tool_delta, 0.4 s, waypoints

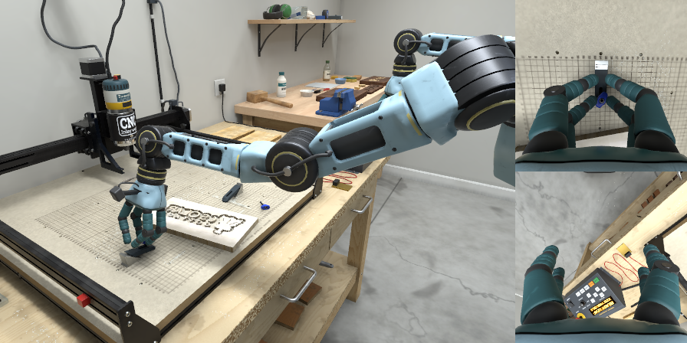R 404 272 976, 0 100 0, -98 0 -20, 112, tips 19 -66 131, 19 66 131, -19 66 131, -19 -66 131. L -263 436 628, -25 94 -23, -83 -8 55, 7, tips 19 13 130, 19 -11 129, -19 -13 131, -19 15 130. Camera 481, 0 40 92, 100 0 0

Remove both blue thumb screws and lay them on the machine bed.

R500501500500500500500 L497512495479495585525t500511501i500486503m500490500r500508501
